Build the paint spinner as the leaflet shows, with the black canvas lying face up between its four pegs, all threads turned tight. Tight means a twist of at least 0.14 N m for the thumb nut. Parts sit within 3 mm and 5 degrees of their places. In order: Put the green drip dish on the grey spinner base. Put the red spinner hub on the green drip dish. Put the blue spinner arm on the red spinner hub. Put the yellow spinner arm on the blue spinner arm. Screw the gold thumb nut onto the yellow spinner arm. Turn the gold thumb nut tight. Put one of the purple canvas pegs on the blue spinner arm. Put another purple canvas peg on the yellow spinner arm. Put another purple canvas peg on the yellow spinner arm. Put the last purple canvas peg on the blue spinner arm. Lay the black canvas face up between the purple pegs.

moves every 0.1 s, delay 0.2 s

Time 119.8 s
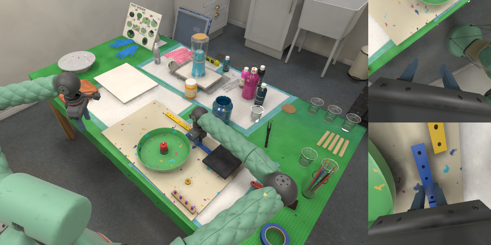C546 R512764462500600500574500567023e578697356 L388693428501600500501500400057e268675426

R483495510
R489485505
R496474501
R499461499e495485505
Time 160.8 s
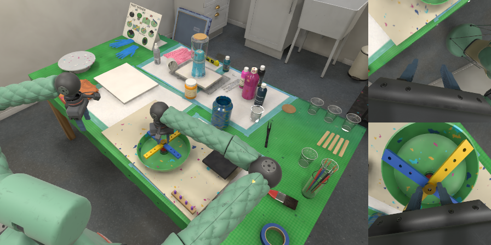C546 R469739441501600501405501468037e570693367 L388692428501600500501500400057e268675426

R501499499500483500500
hold
R501498499500499500500
hold
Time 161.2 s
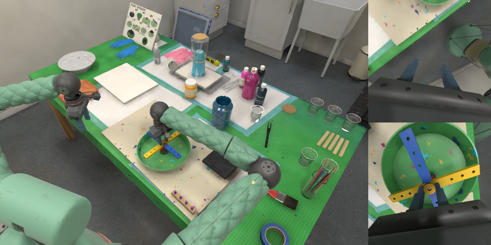C546 R469740441500600500421500439027e570694367 L388692428501600500501500400057e268675426

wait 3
R501498499500522500500e498497502
R501498499500544500500
R501499498500551500500e499496501
R500499498500551500500
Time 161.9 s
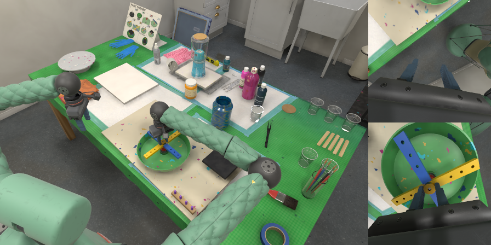C546 R469740441500600500405500467027e570693367 L388692428501600500501500400057e268674426

R500498498500553500500
R500498499501553500500e498497502
R500498499501551500500
R500498499501552500500e499497501
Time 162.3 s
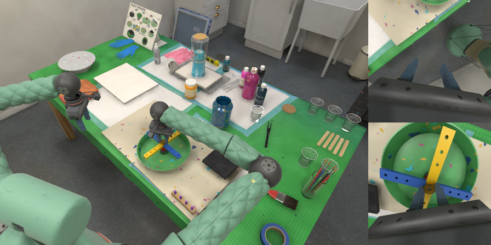C546 R469740441501600500410500543027e570691366 L388692428501600500501500400057e268674426

R500498499501552500500
R500498499501551500500e499496501
R500499499501551501500
R500499499501552501500e498495501
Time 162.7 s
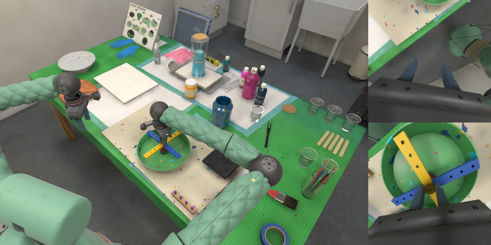C546 R469740441501600500467500594027e570688366 L388692428501600500501500400057e268675426

R500498499501552500500
R500498499501551500500
R500498499501551500500e499497501
R500498499501551500500
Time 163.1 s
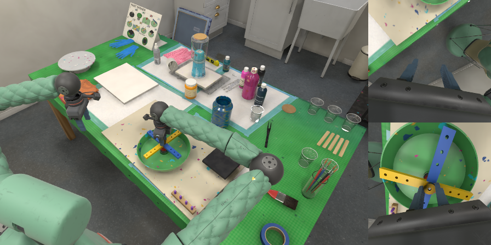C546 R469740441500600500535500594027e569686366 L388692428501600500501500400057e268675426

R500498499501552500500e499497501
R500498499501552500500
R500498499501551500500e498494501
R500499499501552500500
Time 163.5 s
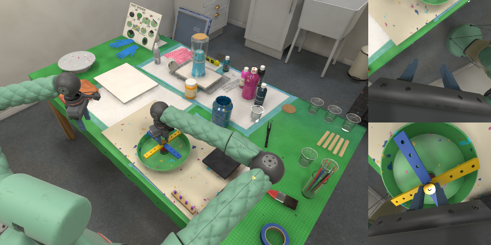C546 R469740441500600500591500542027e569684365 L388692428501600500501500400057e268675426

R500499499501551500500
R501499499501551500500e497495502
R501498499501551500500
R501498499501552500500e496493502
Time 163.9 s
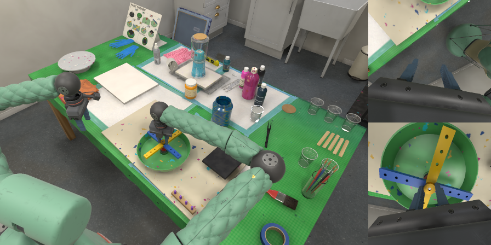C546 R469740441500600500594500466027e569681365 L388692428501600500501500400057e268675426

R501498499501553500500
R501498499501551500500e496493502
R501498499501552500500
R501498499501549500510
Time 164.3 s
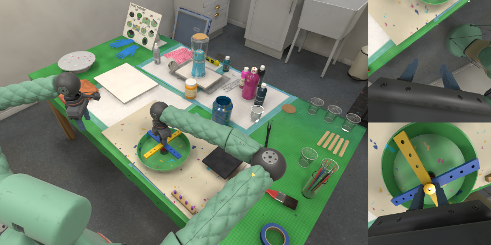C546 R469740441500600500533500406027e568675364 L388692428501600500501500400057e268675426

R501498499501534500500e497495502
R501498499501518500500
hold
hold
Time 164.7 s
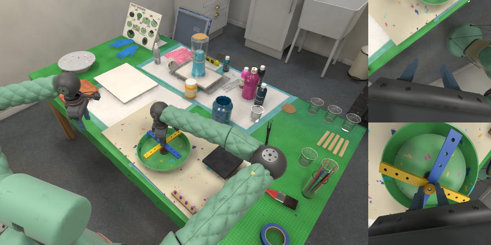C546 R469740441500600500484500401037e568673364 L388692428501600500501500400057e268675426

R500499499500500500500
hold
hold
hold
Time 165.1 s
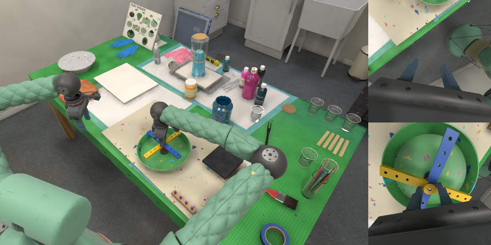C546 R469740441500600500481500402037e568673364 L388692428501600500501500400057e268675426

R501498498500478500500
R501498499500457499500e499512505
R500499499500449500500e498510505
R500499499500449500500
R501499499500449500500
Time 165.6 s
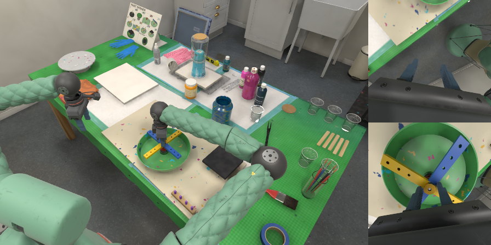C546 R469740441501600500513500401037e568675364 L388692428501600500501500400057e268675426

R500499498500448500500e500513504
R500499498500448500500
R500498499500449499500e499509504
R500499499500449499500
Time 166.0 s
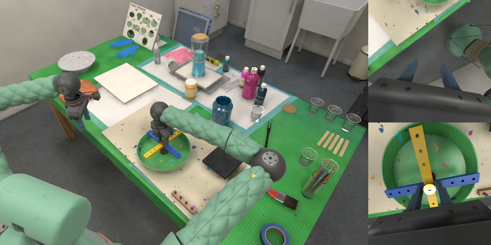C546 R469740441500600500585500447037e569679365 L388692428501600500501500400057e268675426

R500499499499449500500
R501499499499448500500e500511503
R501498499500448500500
R500499498500449500500e499508503
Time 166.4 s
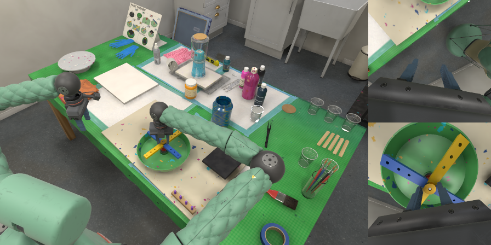C546 R469740441500600500599500512037e569682365 L388692428501600500501500400057e268675426

R500499498500448500500
R501498499500449500500
R501499499500448500500e498509504
R500499499500449499500
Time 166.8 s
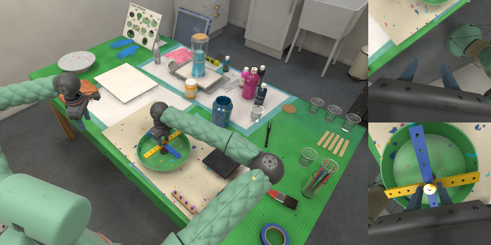C546 R469740441500600500562500579037e570685366 L388692428501600500501500400057e268675426

R500499499500449499500e499507503
R500499499500449500500
R501498499500448500500e498507503
R501498499500448500500
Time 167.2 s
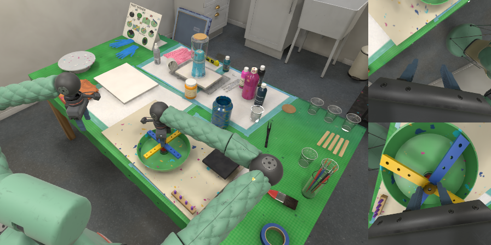C546 R469740441501600500488500599037e570688366 L388692428501600500501500400057e268674426

R500498499500448500500
R500499498500449500500e497508504
R500499498500448500500
R500499499500449500500e498506503
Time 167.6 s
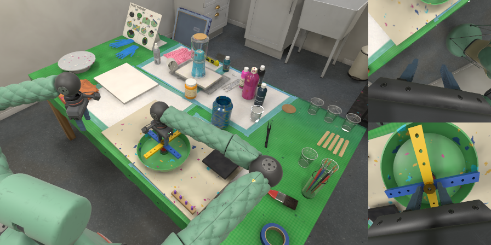C546 R469740441500600500422500562037e570690366 L388692428501600500501500400057e268675426

R501499499500449500500
R501498499500448500500
R500499498500451500478e498507503
R500499499500467500500
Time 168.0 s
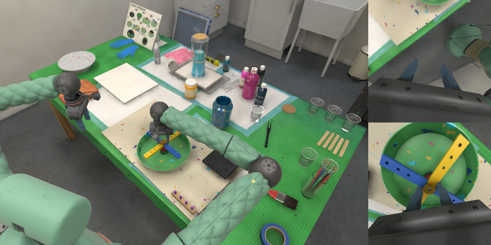C546 R469740441500600500401500488037e570692366 L388692428501600500501500400057e268675426

R500498499500483500500
R500498499500493500500
hold
hold
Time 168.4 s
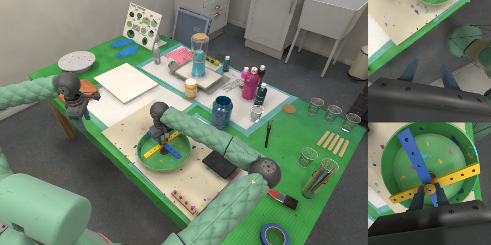C546 R469740441500600500420500440027e570694367 L388692428501600500501500400057e268675426

hold
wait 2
R501498499500522500500
R501499499501544500500e499498501
R501499499501551500500
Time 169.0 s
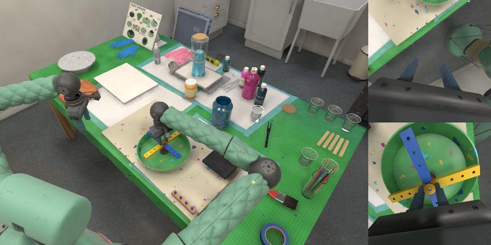C546 R469740441500600500413500450027e570694367 L388692428501600500501500400057e268675426

R500499499500551500500
R500499499500552500500e497497503
R500498499501552500500
R500499499501552500500e499497501
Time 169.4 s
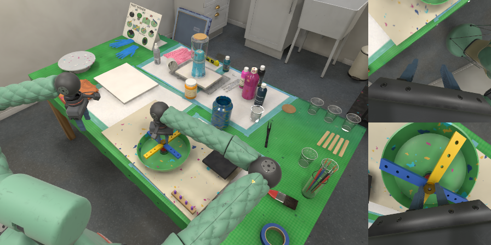C546 R469740441500600500403500525027e570691366 L388692428501600500501500400057e268675426

R500499499501551500500
R500499499501552500500e498498502
R500499499501552500500
R500499499501552500500e499496501
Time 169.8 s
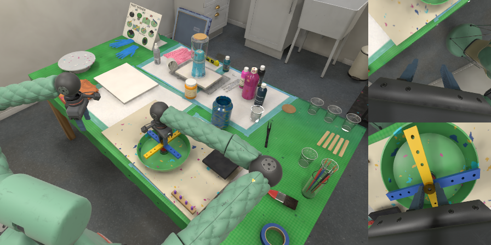C546 R469740441501600500449500586027e570689366 L388692428501600500501500400057e268675426

R500499499501551501500
R500499499501552501500e498495501
R500498499501552500500
R500498499501552500500
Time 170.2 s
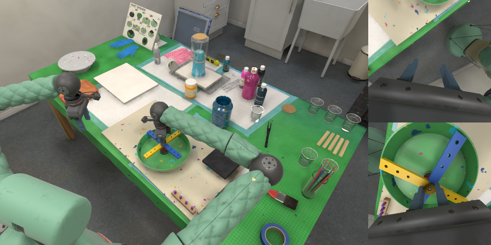C546 R469740441500600500525500597027e570686366 L388692428501600500501500400057e268675426

R500498499501551500500e499497501
R500498499501551500500
R500499499501551500500e498494501
R500499499501553500500
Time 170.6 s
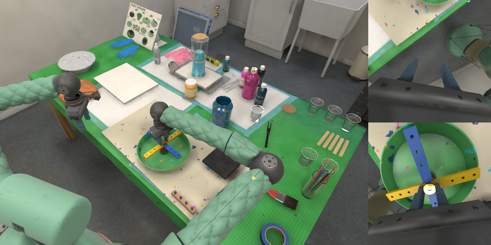C546 R469740441500600499586500551027e569684366 L388692428501600500501500400057e268675426

R500499499501552500500
R501499499501551500500e497495502
R501499499501552500500
R501498499501552500500
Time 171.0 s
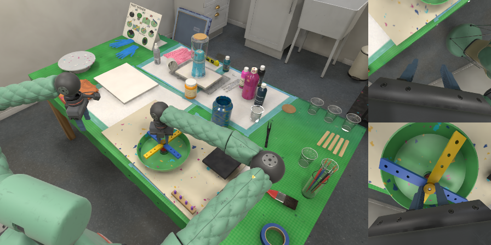C546 R469740441500600500597500475027e569680365 L388692428501600500501500400057e268675426

R501498499501551500500e497495502
R501498499501552500500
R501498499501551500500e496493502
R501498499501552500500
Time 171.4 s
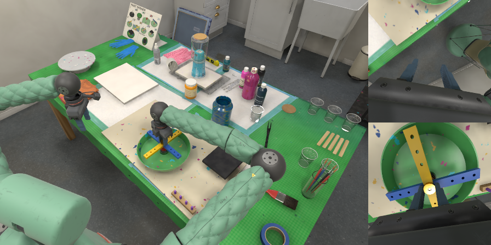C546 R469740441500600500559500419027e569678365 L388692428501600500501500400057e268675426

R501498499501549499510
R501498499501534499500e496495503
R501499499501518500500
hold
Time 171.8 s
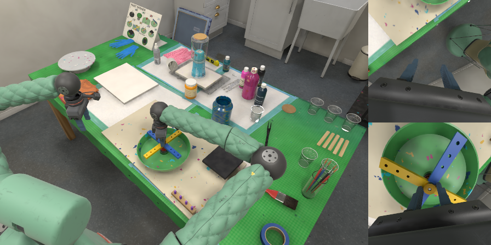C546 R469740441501600500490500400037e568675364 L388692428501600500501500400057e268675426

hold
R500498499500500500500
hold
hold
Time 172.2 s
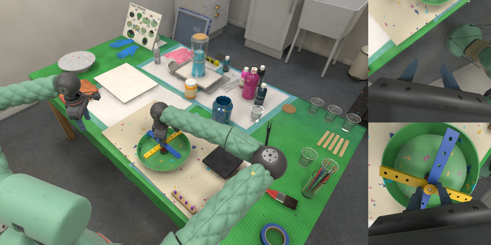C546 R469740441500600500480500402037e568673364 L388692428501600500501500400057e268675426

hold
R500499498500478500500
R500499498500455500500e499509504
R501499499500448500500
R501498499500449500500
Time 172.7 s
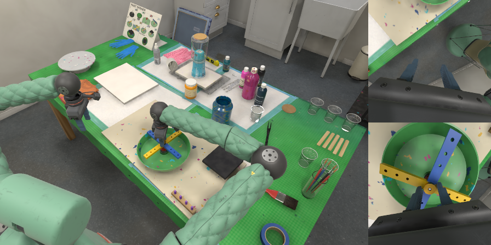C546 R469740441500600500504500400037e568675364 L388692428501600500501500400057e268675426

R500499499500448500500e499513505
R500499499500447499500
R500499499500448499500e498510505
R500499498499447500500
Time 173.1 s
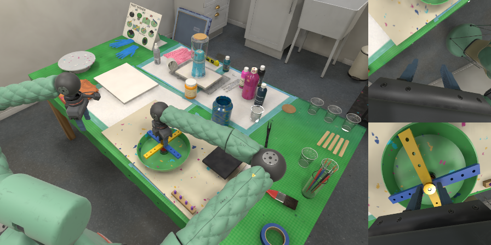C546 R469740441500600500573500432037e569679365 L388692428501600500501500400057e268674426

R501498499499447500500e500511503
R501499499500447500500
R500498499500446500500e498508504
R500498499500447500500
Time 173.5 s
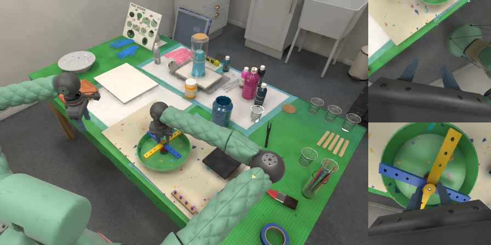C546 R469740441500600500600500495037e569682365 L388692428501600500501500400057e268675426

R500499499500448500500
R501500498500448499500e498509504
R501499498500447500500
R500498499500447500500
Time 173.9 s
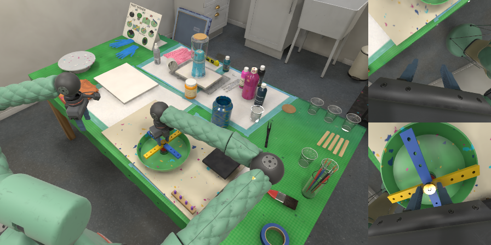C546 R469740441500600500573500569037e570685366 L388692428501600500501500400057e268675426

R500499499500447500500e499508503
R500499499500448500500
R501498499500447499500
R501499499500447499500e499509503
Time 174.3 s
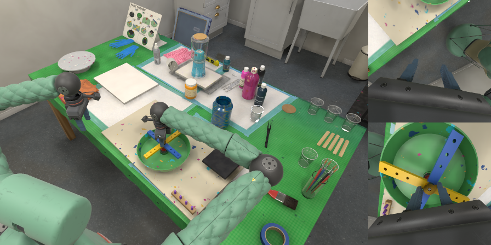C546 R469740441500600500502500600037e570688366 L388692428501600500501500400057e268675426

R500498499500447500500
R500498498500448500500e499506502
R500499498500448500500
R500499499500450500478
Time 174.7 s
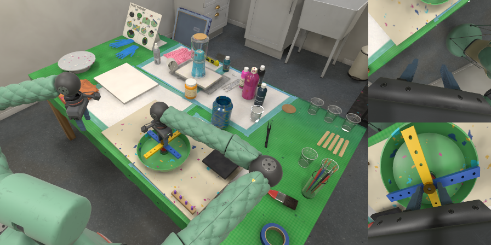C546 R469740441500600500423500563037e570691366 L388692428501600500501500400057e268675426

R501499499500466500500e499505502
R501499499500483500500
R500498498500494500500
hold
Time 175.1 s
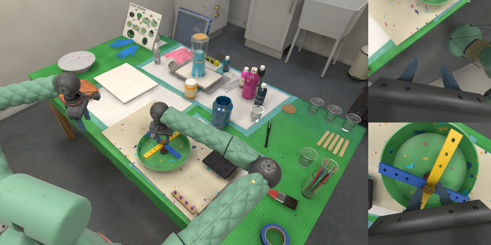C546 R469740441500600500400500510033e570692366 L388692428501600500501500400057e268675426

hold
R500498499500500500500
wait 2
R500498499500521500500
R501498499500543500500
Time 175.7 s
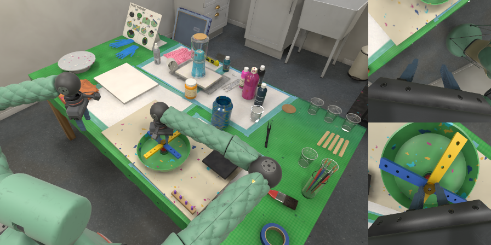C546 R469740441500600500400500504027e570692366 L388692428501600500501500400057e268675426

R501498499501549500500e499497501
R501498499501549500500
R500498499500551500500e498496502
R500498499500550500500
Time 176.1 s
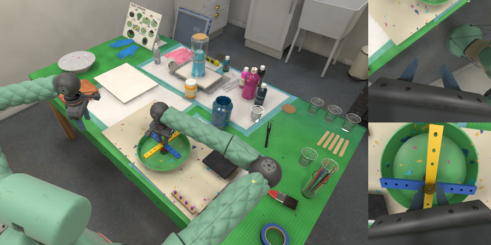C546 R469740441500600500415500552027e570691366 L388692428501600500501500400057e268674426

R500498499501550500500
R500498499501550500500e499497501
R501498499501550500500
R501498499501550500500e499497501
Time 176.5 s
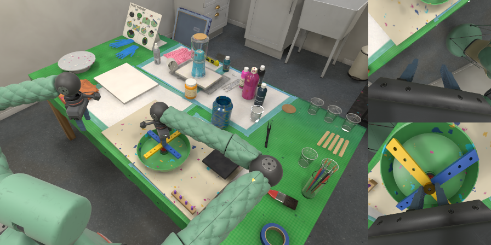C546 R469740441501600500475500597027e570689366 L388692428501600500501500400057e268675426

R501498499501551500500e498494501
R500498499501549500500
R500498499501539500500
R500498499501531500500
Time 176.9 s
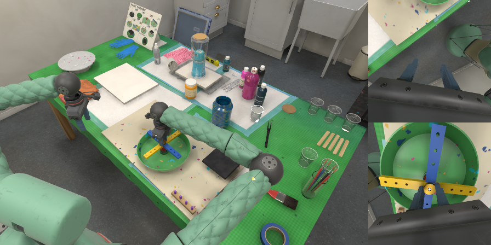C546 R469740441500600500557500582027e569685366 L388692428501600500501500400057e268675426

R501498499501526500500e498498502
R501498499501525500500
R501498499501525500500
R501498499501525500500
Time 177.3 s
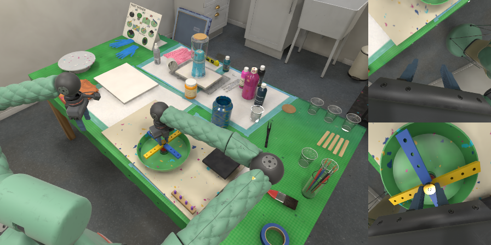C546 R469740441500600500588500547027e570684365 L388692428501600500501500400057e268675426

R500498499501525500500e497495502
R500498499500525500500
R500498499500525500500
R501498499501525500500
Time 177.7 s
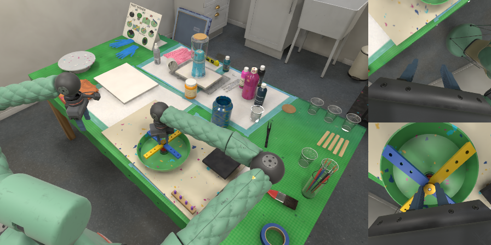C546 R469740441500600500599500516027e569683365 L388692428501600500501500400057e268675426

R501498499501525500500
R501498499500525500500
R500498499500525500500e497497503
R500498499501524500500
